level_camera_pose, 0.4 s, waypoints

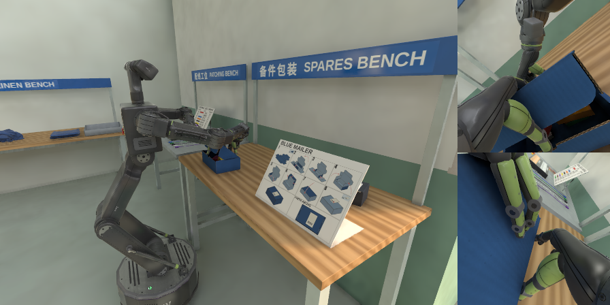R 17 473 1436, -5 100 5, -37 -6 93, 96, tips 16 -13 123, 24 106 124, 7 106 126, -10 40 66, -21 39 59. L -89 425 1387, 29 95 14, -85 32 -42, 96, tips 14 20 118, 21 -103 125, 4 -105 125, -13 -106 121, -28 -103 103. Base. Camera 543, -1 31 95, 100 3 0
R504618609495600505463494593096t500500500i500500500m500500500r500500500l500500500 L478606597529595514415532458096t500500500i500500500m500500500r500500500l500500500 B500500500

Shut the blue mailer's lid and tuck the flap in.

Rt503501500i502502499r500500499 L478608597523597512413525458093t499496502i500509502m500499500l500499499
